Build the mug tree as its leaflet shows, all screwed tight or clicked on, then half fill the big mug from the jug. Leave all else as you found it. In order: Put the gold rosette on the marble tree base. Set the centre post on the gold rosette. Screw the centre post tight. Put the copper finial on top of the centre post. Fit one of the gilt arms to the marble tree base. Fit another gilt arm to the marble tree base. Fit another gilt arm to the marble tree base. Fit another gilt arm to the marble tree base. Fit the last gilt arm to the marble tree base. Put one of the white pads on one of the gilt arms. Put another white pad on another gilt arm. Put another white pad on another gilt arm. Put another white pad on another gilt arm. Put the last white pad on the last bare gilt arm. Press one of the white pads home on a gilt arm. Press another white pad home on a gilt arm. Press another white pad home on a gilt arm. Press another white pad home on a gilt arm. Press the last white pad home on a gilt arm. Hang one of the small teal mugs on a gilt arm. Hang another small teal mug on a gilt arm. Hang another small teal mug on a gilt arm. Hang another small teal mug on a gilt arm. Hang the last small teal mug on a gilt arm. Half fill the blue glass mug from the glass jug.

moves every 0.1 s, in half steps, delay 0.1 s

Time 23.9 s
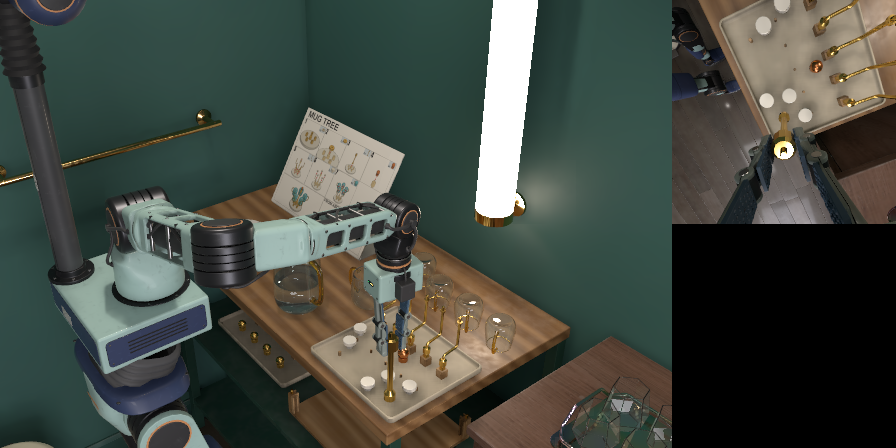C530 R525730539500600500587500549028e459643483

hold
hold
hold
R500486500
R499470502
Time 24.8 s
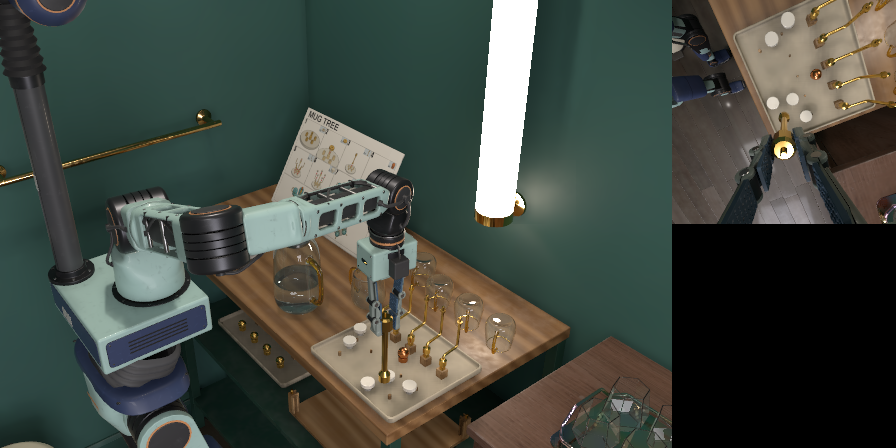C530 R519715544501600500586499552028e455634484

R412454571500488500500e481462508
R400466580500486503500e487466510
R395476584500486503500e496470515
R394482586500484503500e504472521
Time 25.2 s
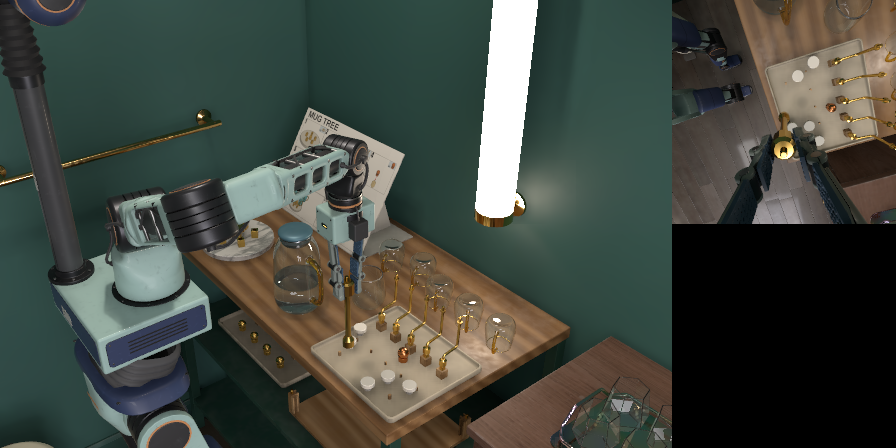C530 R501707558501600500581499559028e452628485

R395488587500484503500e516472529
R396492590502484501500e526472539
R400492595502484501500
R403492600502484504500
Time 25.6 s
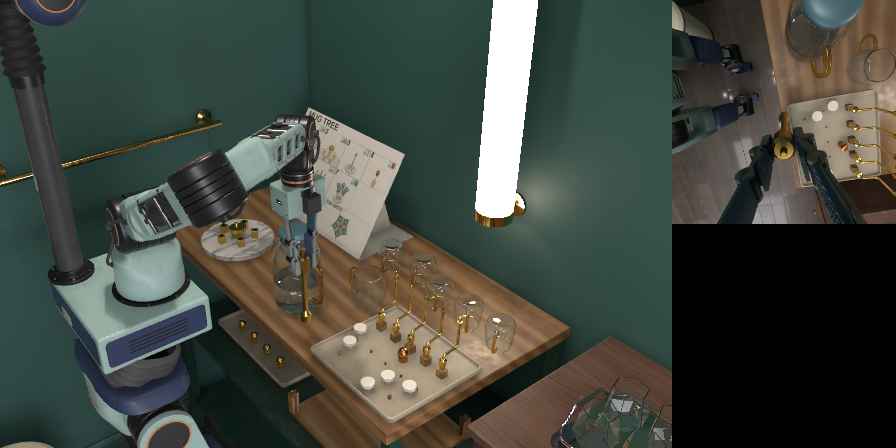C530 R479705577502600499573499568028e455621492

R410492605502484504500
R413492610503484502500
R421492616502484501500
R429492619502484501500e544466635
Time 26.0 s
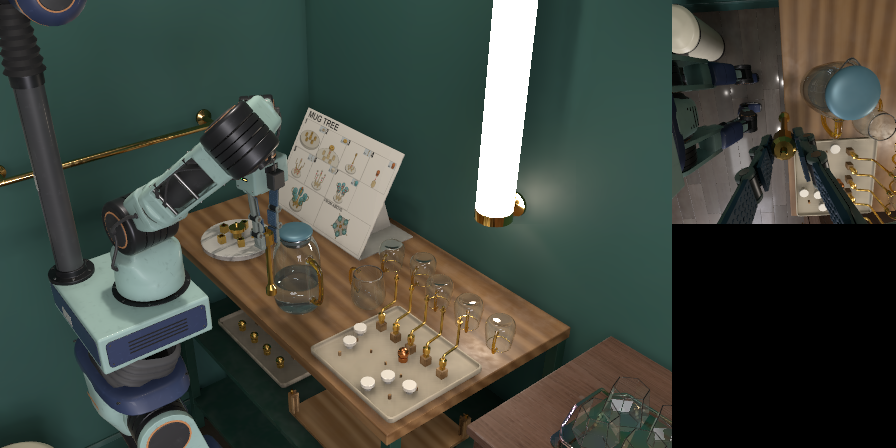C530 R458703602501600499563500577028e466608519

R436490627503484502500
R441490626503484502500
R448490631502484501500
R455492634502484501500e509502642
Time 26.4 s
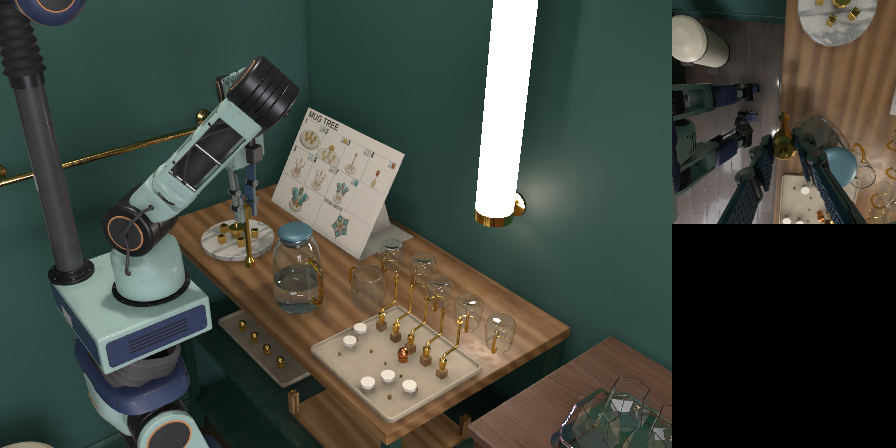C530 R444701629500600499554501584028e470603551

R463492637504484501500e507518635
R468492636504484501500e500528630
R470494637503484500500e492536628
R472498638503484500500e486542626
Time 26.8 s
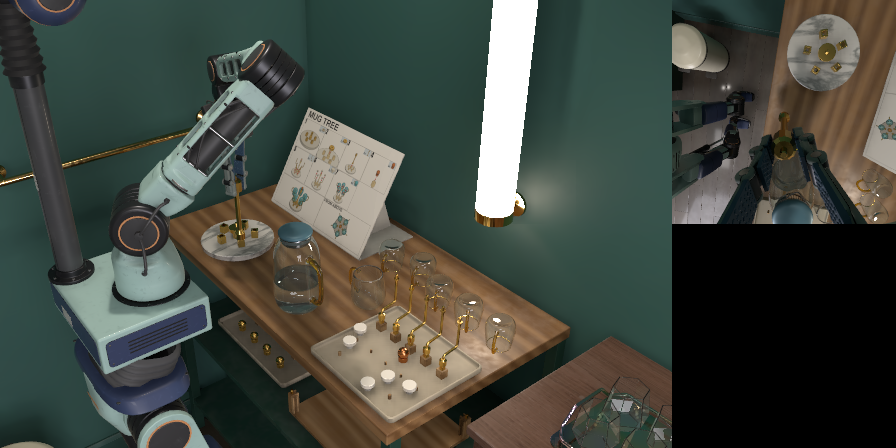C530 R437700654500600499544501590028e471606573

R474502638503484500500e478548620
R474508635503486500500e468552616
R475518621503488500500e466554602
R480528600503488500500
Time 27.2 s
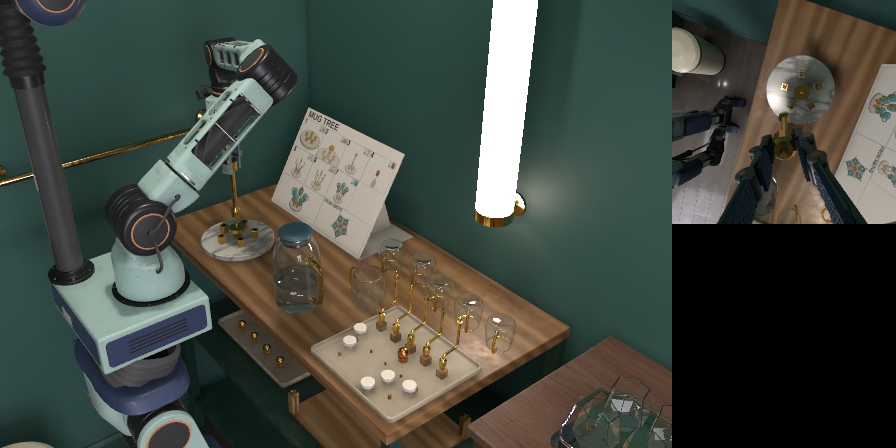C530 R431701682500600498534502594028e466617600

R488536566
R495538536503496500500
R501532516
R501520506503500500500
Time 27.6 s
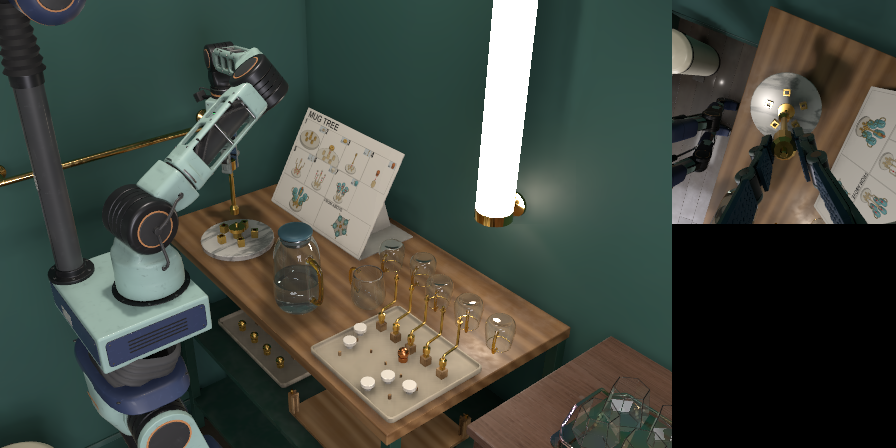C530 R429708695500600499529501596028e460626614

R500510500
hold
R502500501
hold
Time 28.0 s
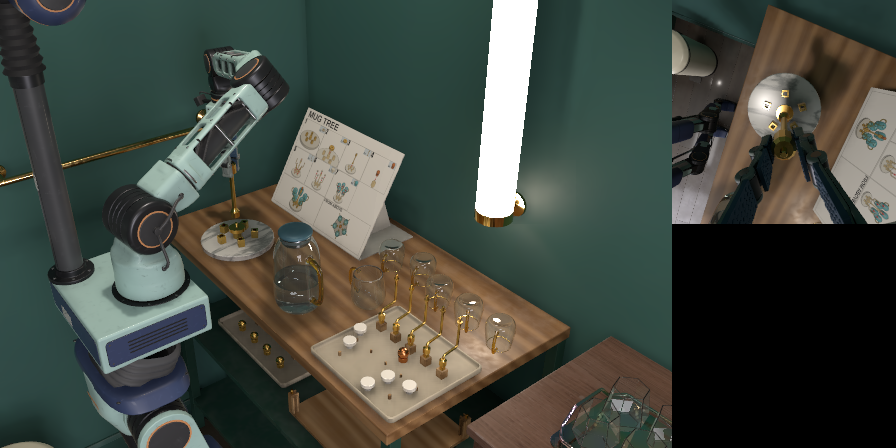C530 R429710695500600500529500596028e461627614

R500502500
R500508500
R502516501500500503500
R502520501
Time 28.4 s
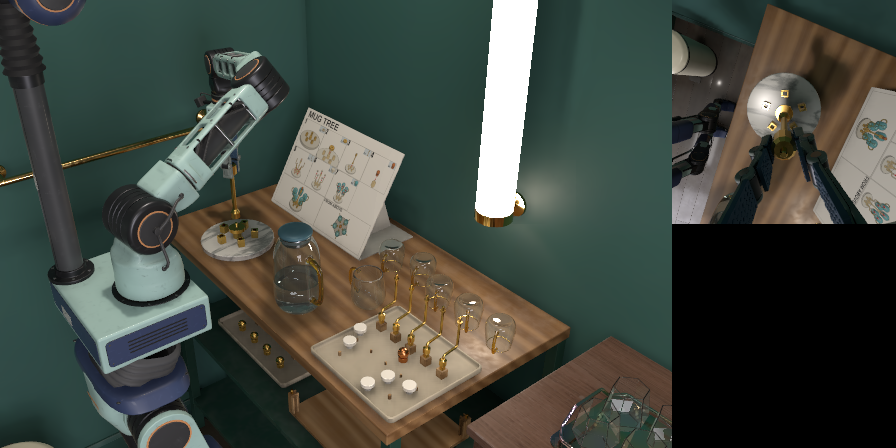C530 R429712695500600500529500596028e461628615

R502520501
R500520500
R500518500
R500518500
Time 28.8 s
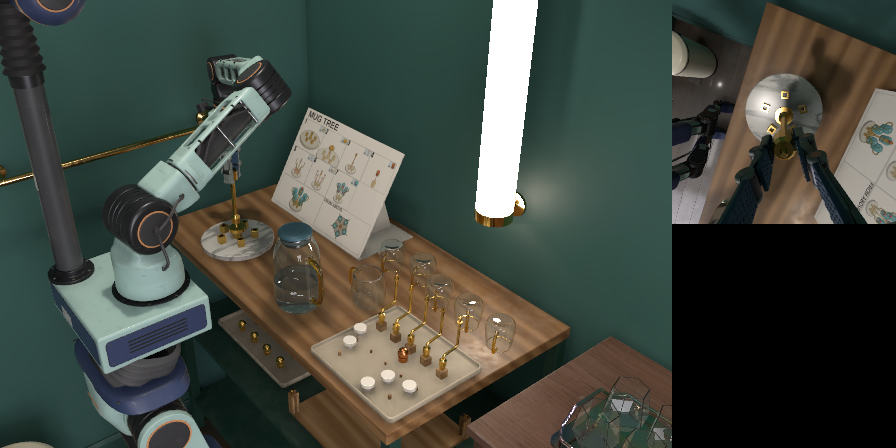C530 R429715695499600500529500596028e462629615

R502522501
hold
hold
hold
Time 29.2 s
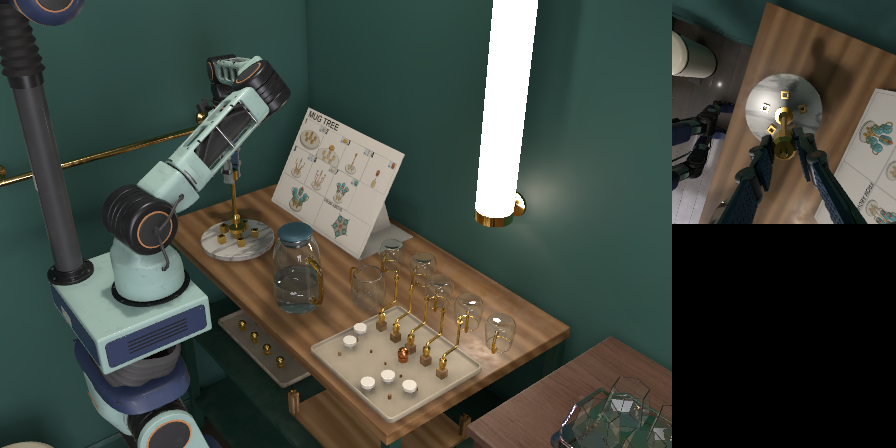C530 R429715695499600500530500596028e461629615

R501512498e507508498
R501502498
R501486498
R498472499498500499500
R497472500500500497500
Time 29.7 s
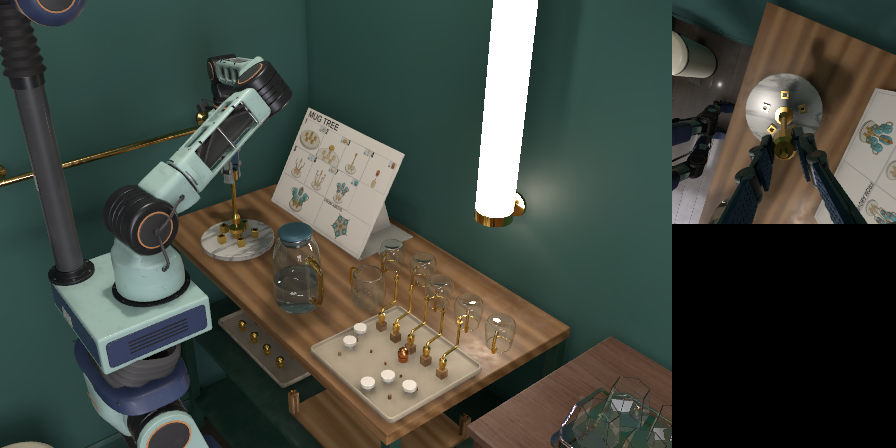C530 R429713695499600500530500596028e461628614

R497482500
hold
hold
hold
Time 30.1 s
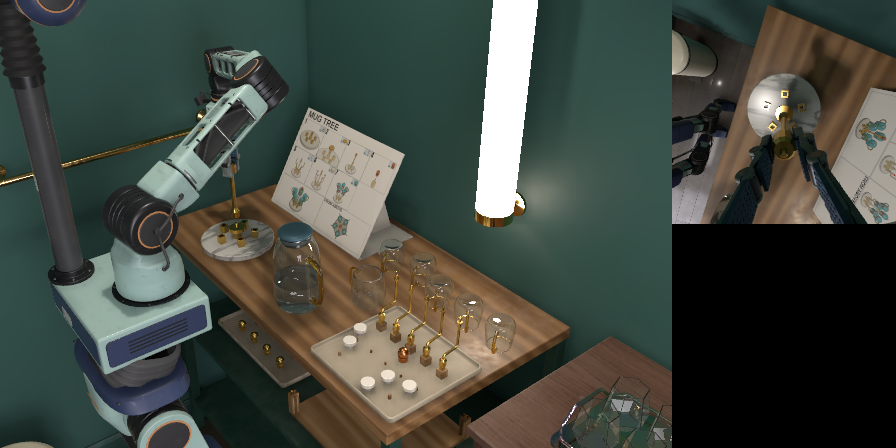C530 R429710695500600500530500596028e461627614

R503508500
R504518498500500503500
R504522498
R503520500
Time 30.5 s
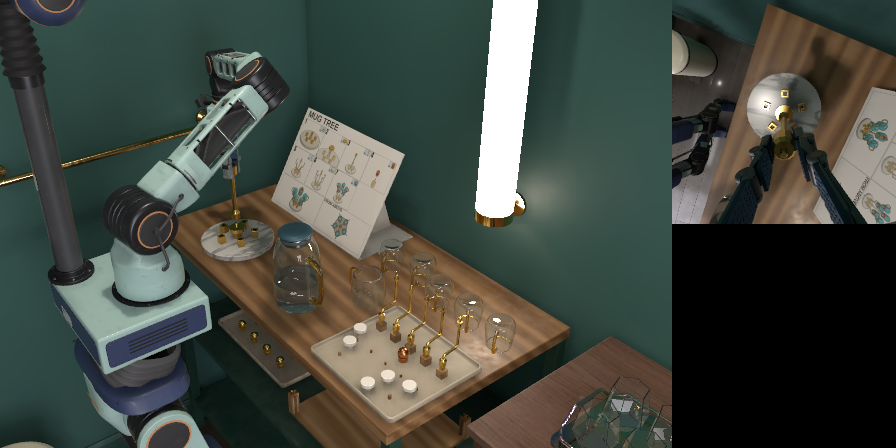C530 R429712695499600500529500596028e461628614

R500518500
R497518500
R500514500
R500510500
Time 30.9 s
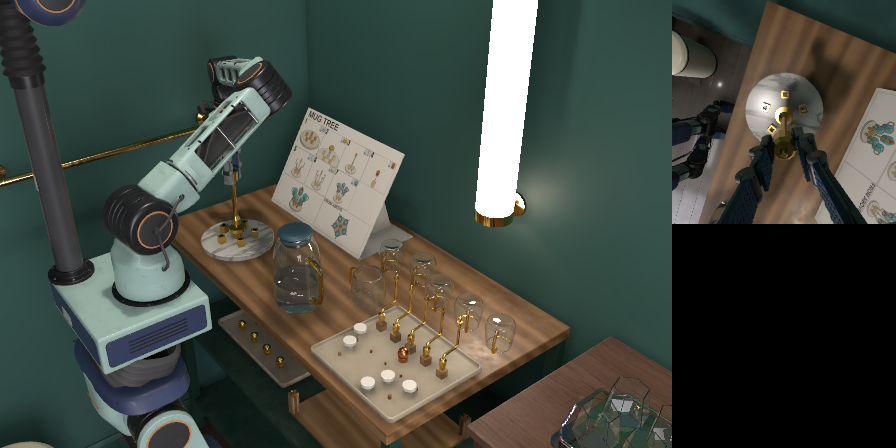C530 R429717695499600500529500596028e462630615

R500506500
hold
hold
R503504500500522500500e503502500
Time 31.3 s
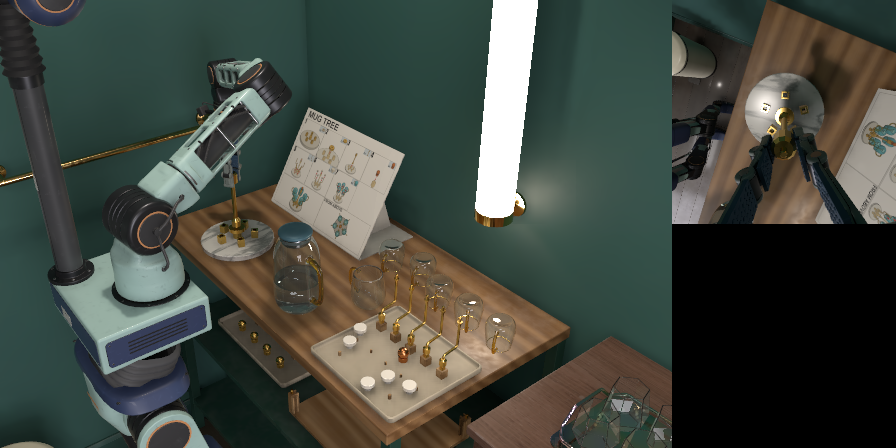C530 R429717695499600500529500596028e462630615

R502504501500548500500
R502504501500576500500
R502504501500596500500e486480499
R503504502498604499500
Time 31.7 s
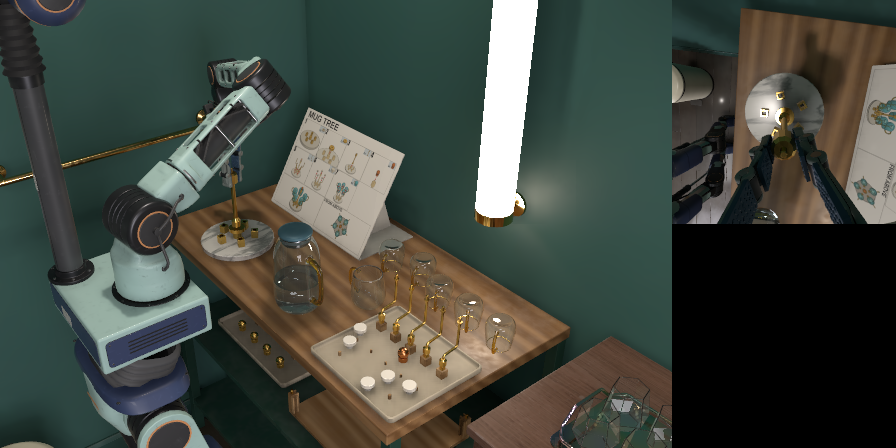C530 R429717695499600501566500575028e460627614

R503506502498608499500
R503506502498608499500e478478503
R503506502498610499500
R503506502498608499500
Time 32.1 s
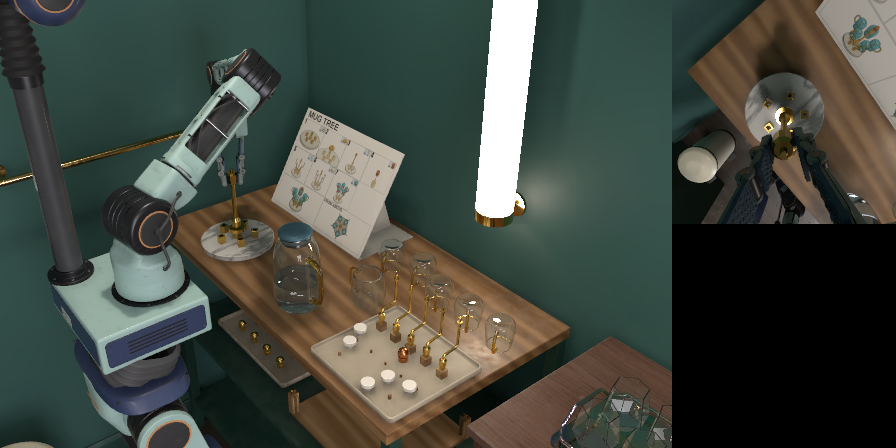C530 R429717695500600501600500506028e455621615

R503506502498608499500e475482504
R503506502498608499500
R505506504498608499500
R506506502500608497500e472484504
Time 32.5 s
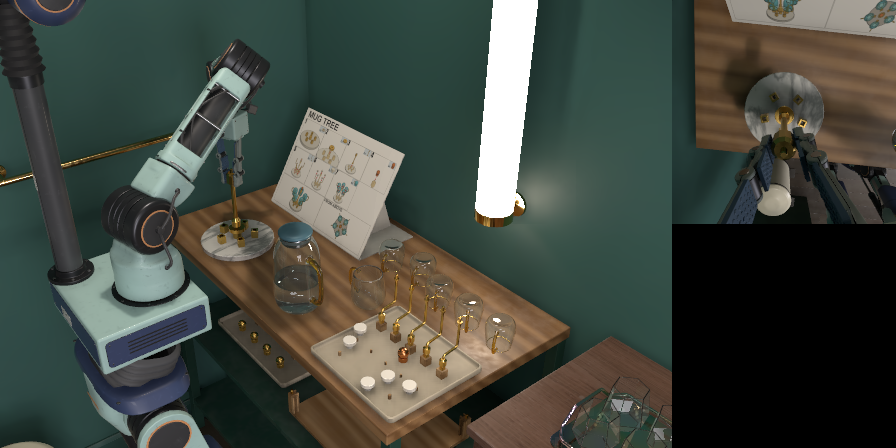C530 R429717695500600501580500440028e451618615

R506506502500608497500
R506506502498608496500
R506506502497610498500
R506506502497610498500e472490507
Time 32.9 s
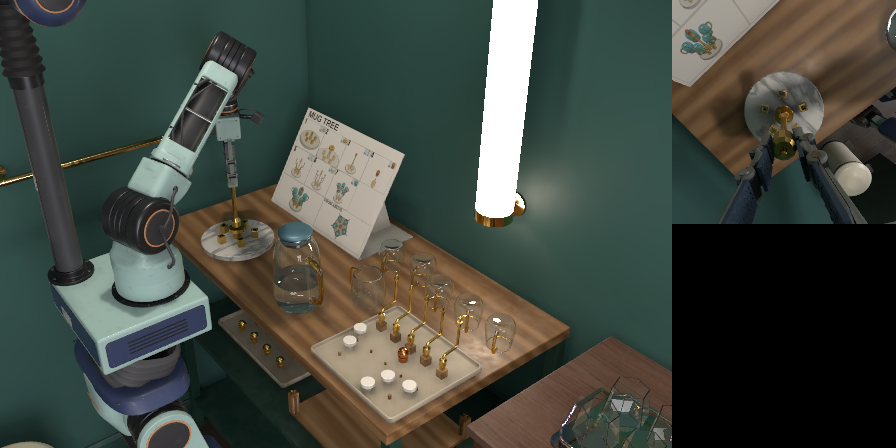C530 R429717695500600500503500400028e443613615

R506506502497604498500
R507506500497586498500
R507506500497562498500
R507506500497534498500
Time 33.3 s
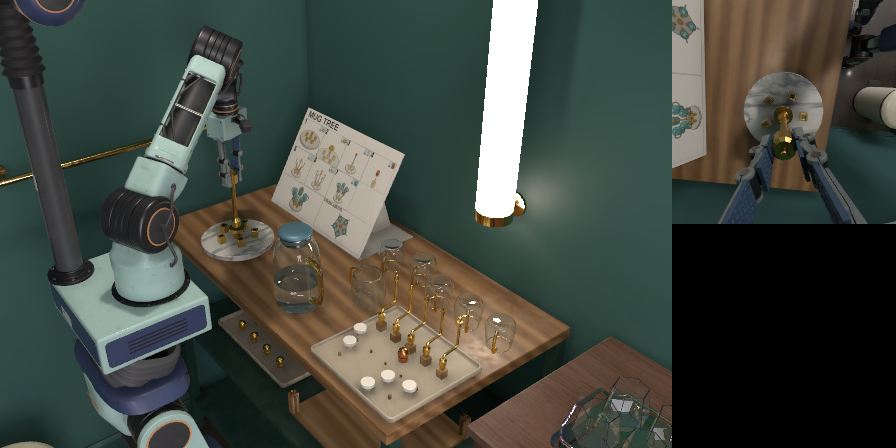C530 R429717695500600500439500421028e438610616

hold
hold
R507506500498502499512
hold
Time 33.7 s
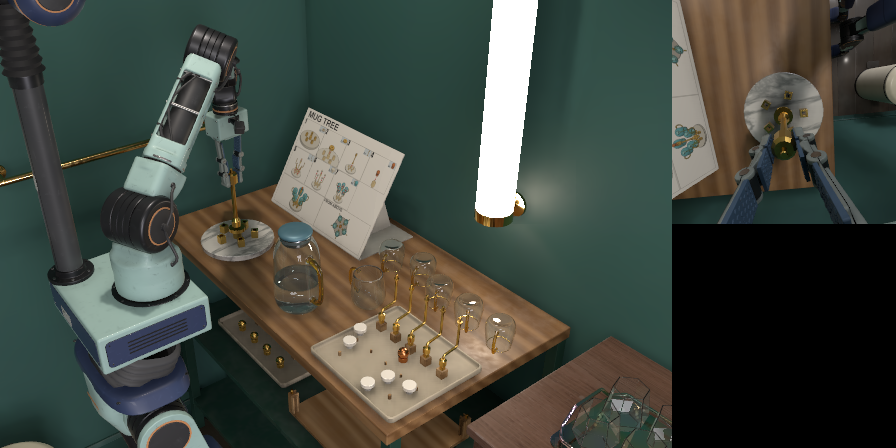C530 R429717695500600500431500427028e437610616

hold
hold
R498500499500496500500
R500500500500476500500
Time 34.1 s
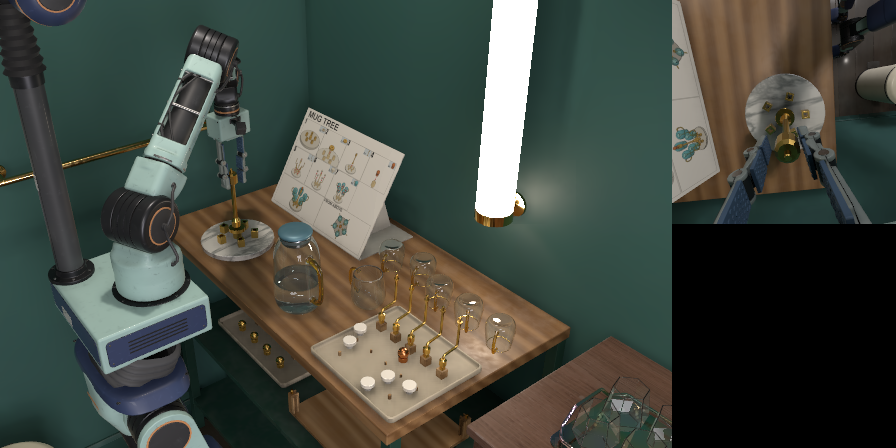C530 R430718695501600499431500428040e438611616

R500500500500450500500e518508499
R499500502500418500500
R498500499499396502500
R498498499500386503500e534516495
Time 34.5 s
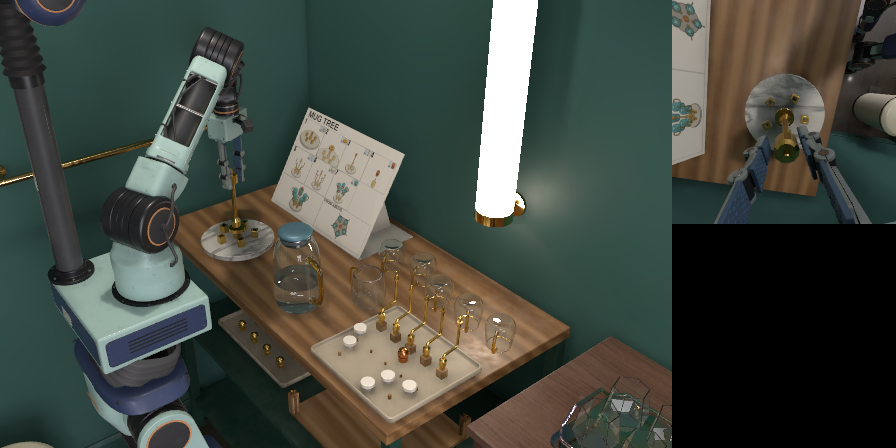C530 R429718695501600499471500404040e442613616

R500498500500384503500
R500500500502382501500
R497500500502382501500e532520497
R497500500500382500500
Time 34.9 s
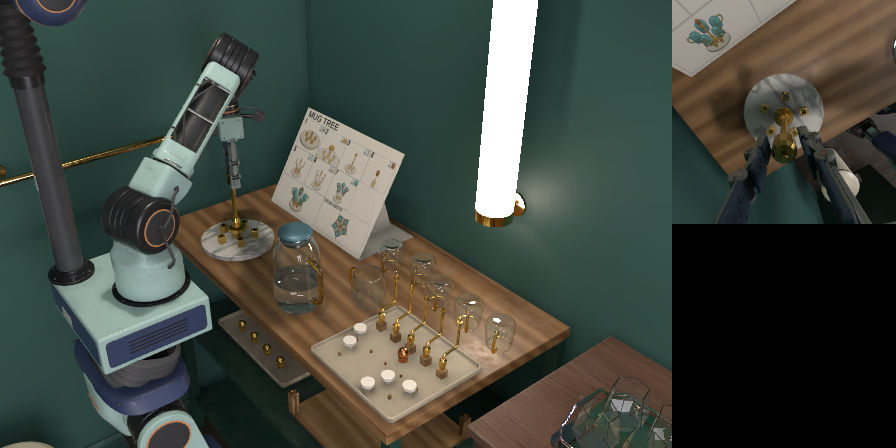C530 R429718695501600500555500416040e449617615

R500500500500386500500
R499500502499384502500e530526500
R500500500499384502500
R500500500500384500500e528528499
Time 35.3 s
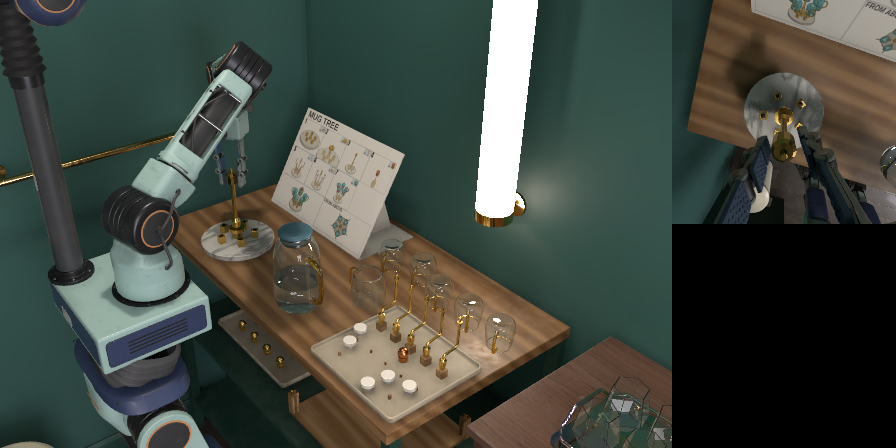C530 R429717695500600500599500489040e455622615

R497498500502384501500
R498498499499384502500
R500500500500384500500e520528503
R500502500500382500500
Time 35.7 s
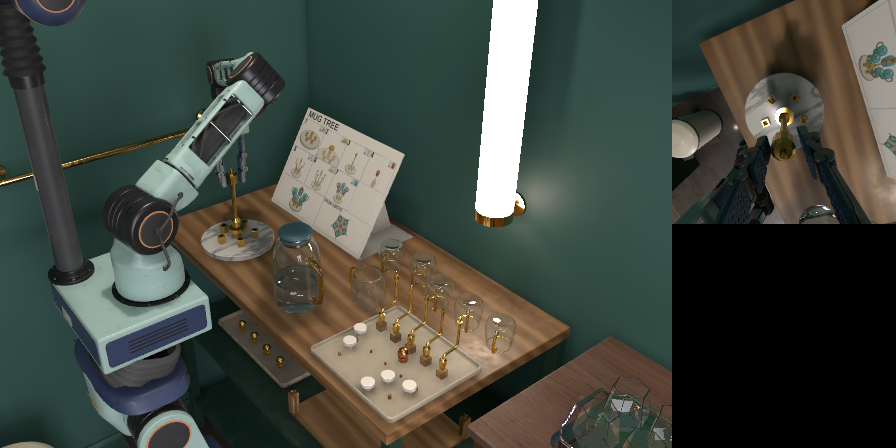C530 R429717695500600500580500560040e459626615

R500500500500384500500
R497498500500384500500e516528502
R498500499500384500500
R500500500500384500500
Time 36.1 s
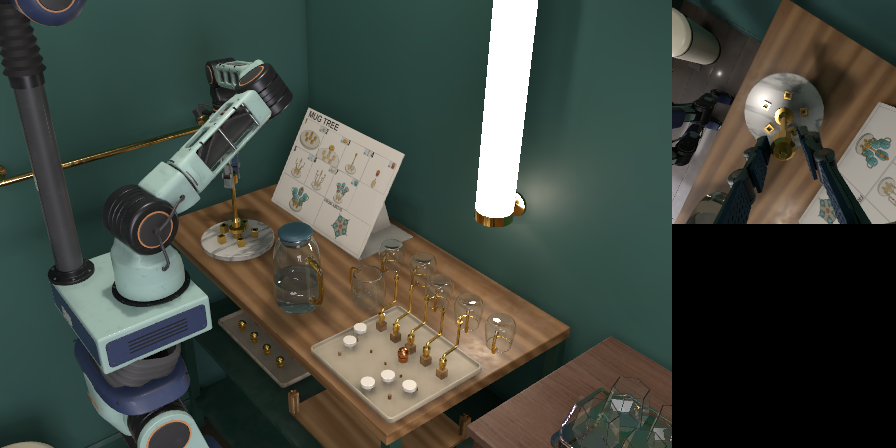C530 R429717695500600500494500600040e464633616

R500498500502384501500e515528504
R500500500502382501500
R500502500500388500500
R497500500500408500500
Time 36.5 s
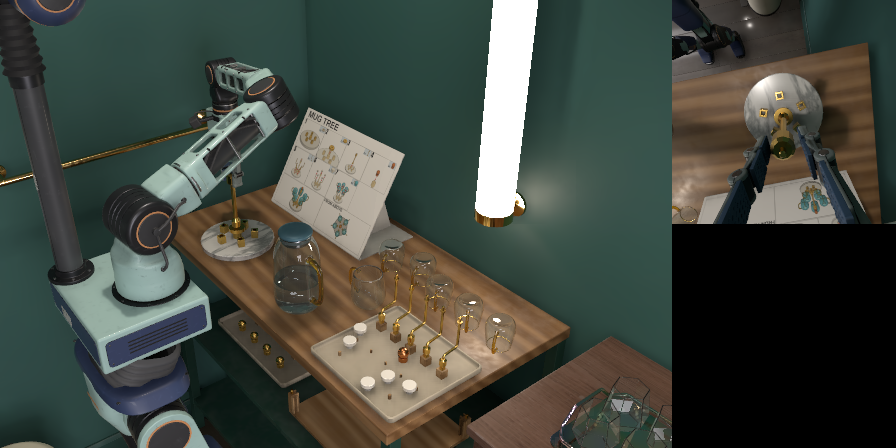C530 R429717695500600500419500559040e466638616

R499500502500434500479e506516502
R503500500500464500500
hold
hold
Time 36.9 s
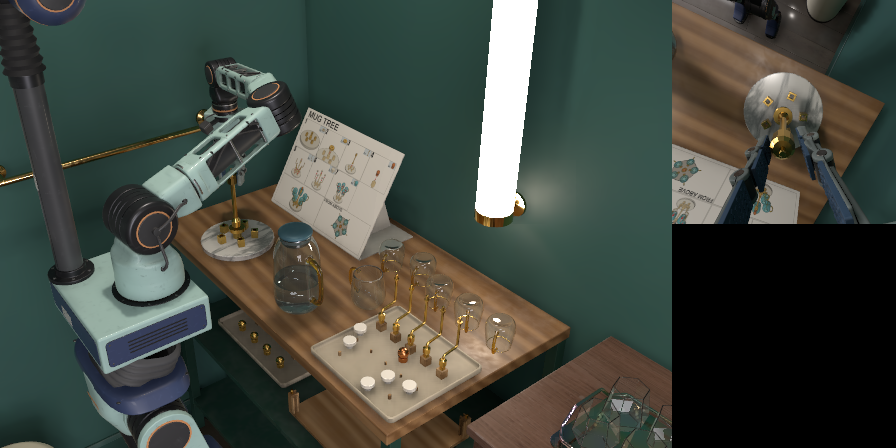C530 R429717695500600500402500522029e467640616

hold
hold
R498500499500504500500
R498500499500524500500
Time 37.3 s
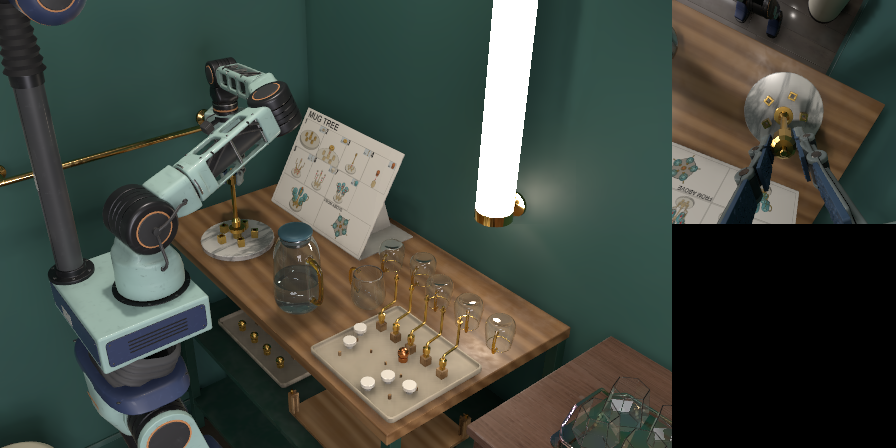C530 R429717695500600500402500522028e467640616

R498500499500548500500
R498500499500578500500e494490501
R497500500500602500500
R497500500498612499500
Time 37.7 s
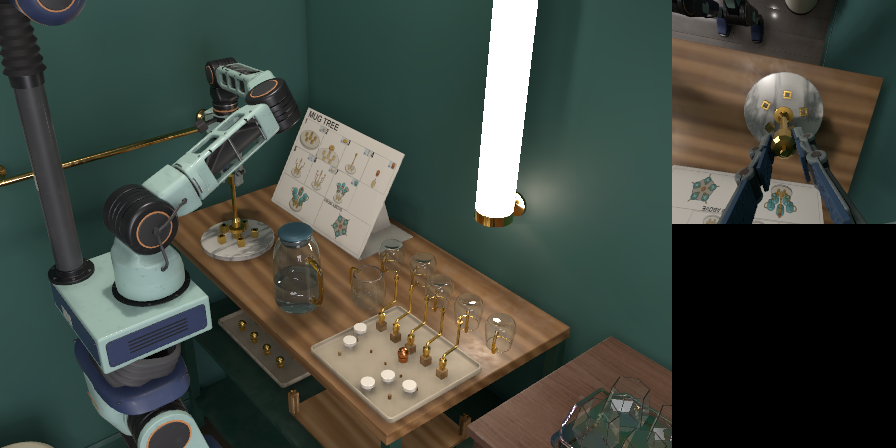C530 R429717695500600500422500562028e466637616

R497500500498616499500e487478500
R497502500498614499500
R497502500498614499500
R496502502498614499500e483476500
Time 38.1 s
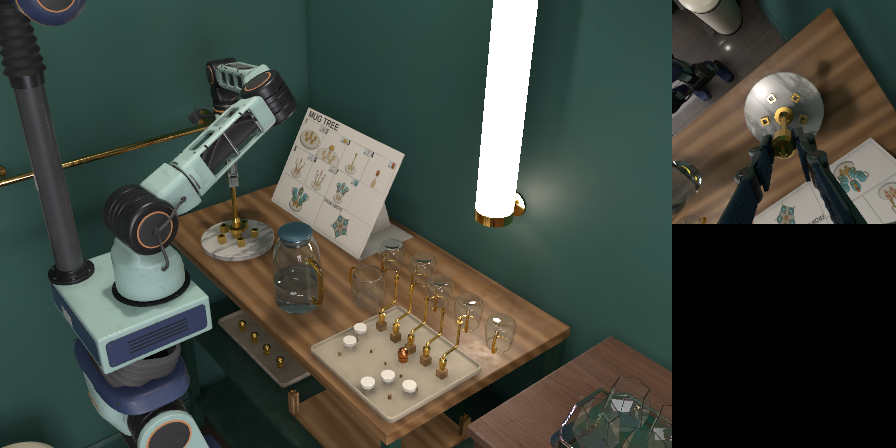C530 R429717695500600500496500600028e463632615

R496502502498614499500
R496502502500614500500
R496502502500614500500e480476500
R498502503498614499500
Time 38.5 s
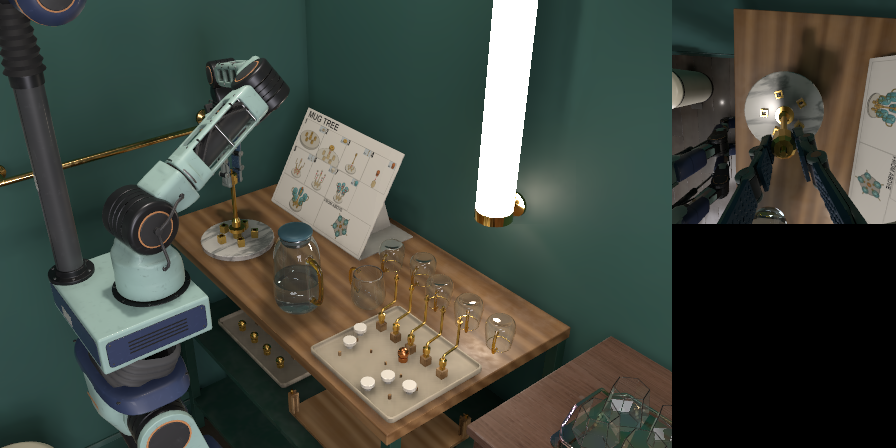C530 R429717695500600500565500576028e460627615

R498502503498614499500e479478502
R498502503500614500500
R498502503500614500500
R498502503501614498500e474478501
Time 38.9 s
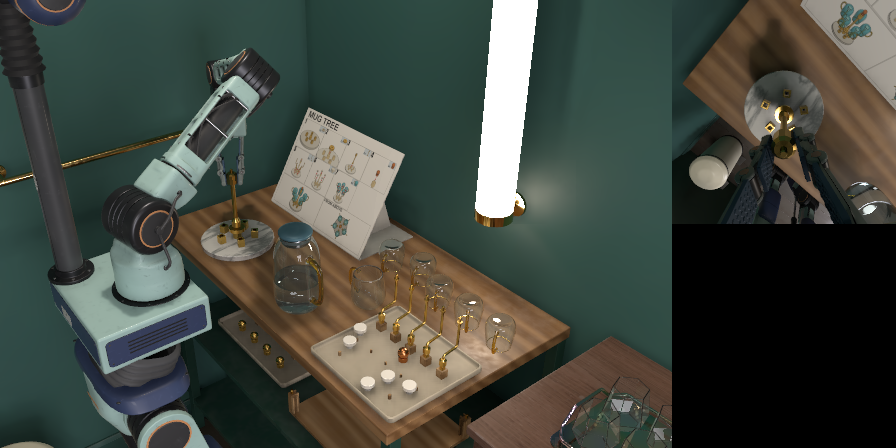C530 R429717694500600499600500490028e454621615

R500502503500614497500
R500502503498614499500
R500502503500616497500e470478503
R500502503500614497500
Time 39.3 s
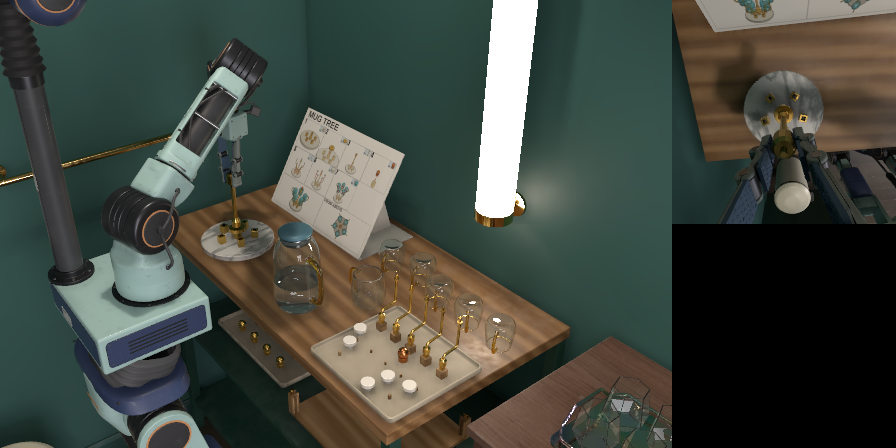C530 R429717695499600499566500425028e450617615

R502502501500614497500
R502504501500614497500
R502504501498614499500e470486503
R502504501498614499500
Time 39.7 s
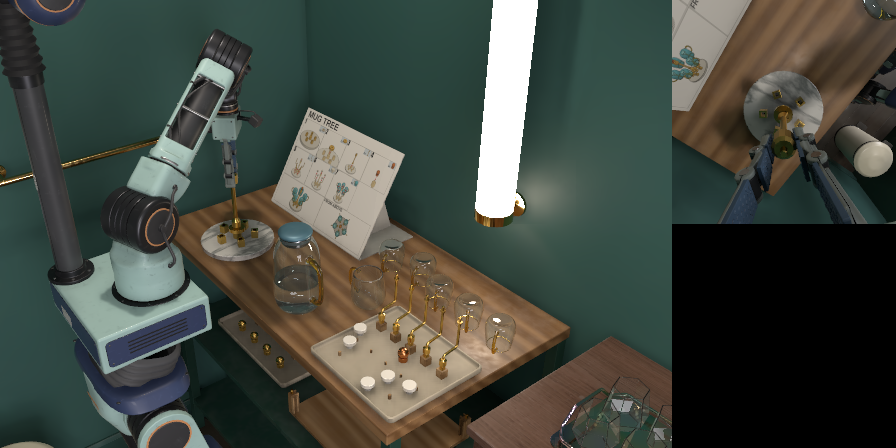C530 R428717695499600500486500401028e443612615

R500504500497612498500
R501504498497590498500e476492505
R501504498498564499500
R501504498498534499500
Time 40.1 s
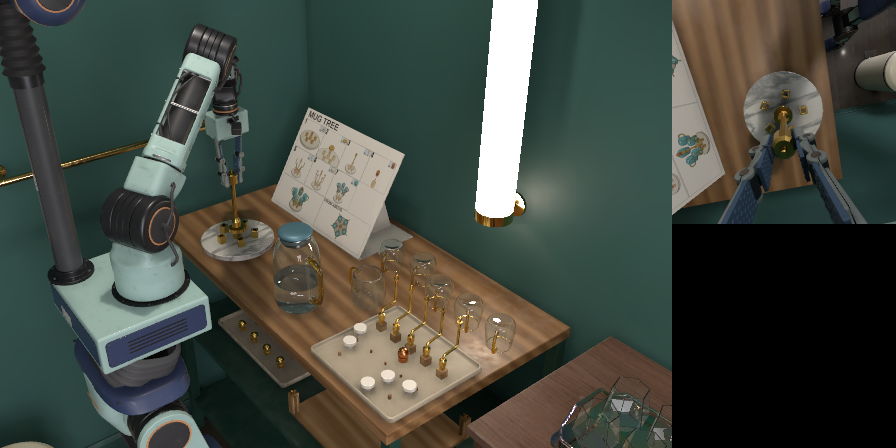C530 R429717695500600500417500444028e436609616

R501504498498512499500
hold
hold
R501504498500498500512
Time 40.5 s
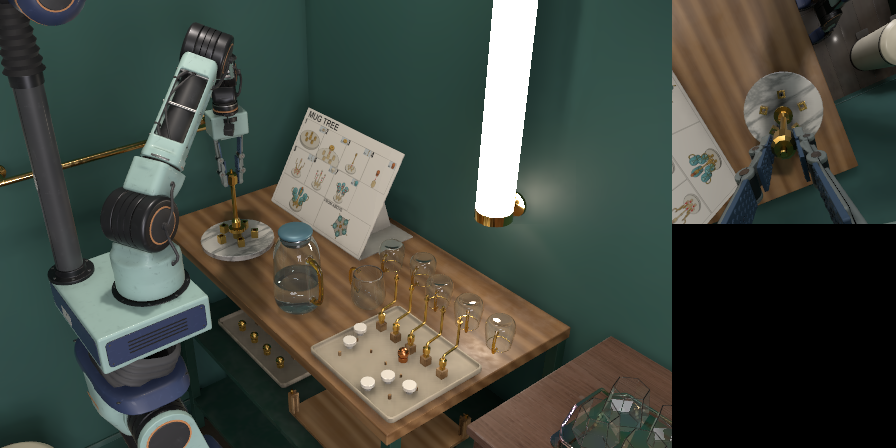C530 R429717695500600500412500453028e436609616

hold
R500502500
hold
R498498499498488499500
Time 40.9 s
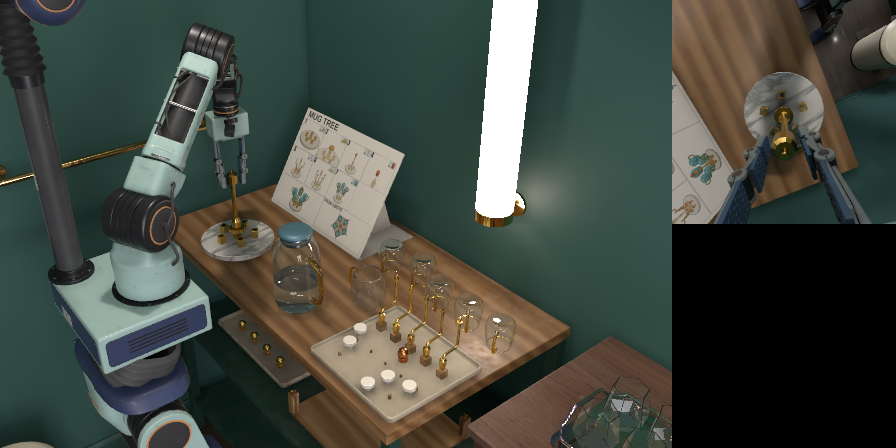C530 R429718695500600500412500453040e436609616

R500500500500464500500
R500500500499434502500
R501500498499408502500e530514497
R499500502502394501500
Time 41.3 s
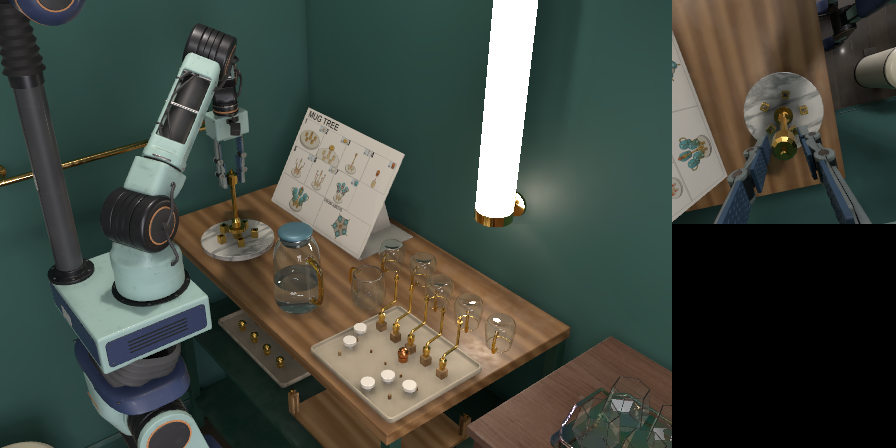C530 R429718695500600500428500431040e438610616

R500500500502388501500
R500500500500388500500e534518498
R500500500500386500500
R500500500499386502500
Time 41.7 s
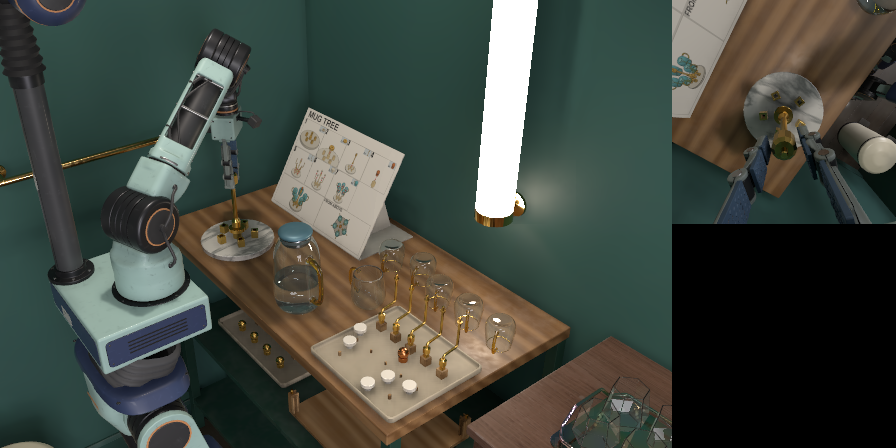C530 R429718695500600500512500401040e446615616

R500500500500388503500e531522498
R500500500502386501500
R500500500502386501500e528524499
R500500500500386500500
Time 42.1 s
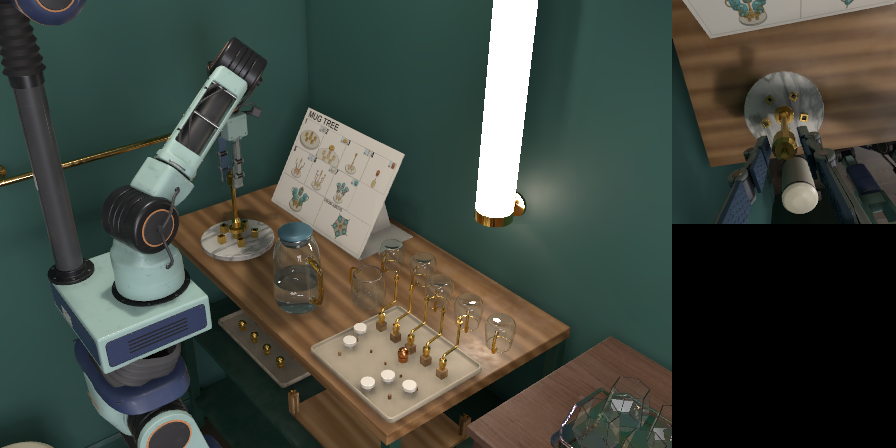C530 R429717695500600500583500444040e452619615

R500502500500388500500
R500500500500388500500e526528502
R500500500500386500500
R502500501499386502500
